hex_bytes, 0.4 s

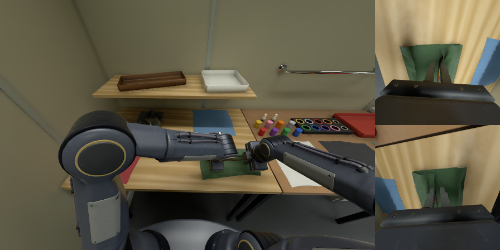R 274 520 325, 0 93 37, 0 37 -93, 13. L 111 519 323, -1 93 37, 0 -37 93, 13. Base. Head 0 42. Camera 549, 0 67 74, 100 0 0

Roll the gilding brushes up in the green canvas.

7FD84D8286E97FA805E158097A982490C7F27FDE11800800800800800
